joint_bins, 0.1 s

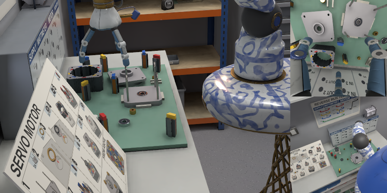R joints -35 32 -57 103 30 62 -101, 497 -63 134, -1 0 -100, 38 92 0, 142, tips 0 -80 147, 70 40 146, -70 40 147. Torso joints 536. Base. Camera 451 1180 583, -4 -90 -43, -100 7 -5

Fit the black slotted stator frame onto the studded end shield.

142 138 135 111 131 133 121 255 128 128 128 128 128 128 128 128 128 128 128 128 128
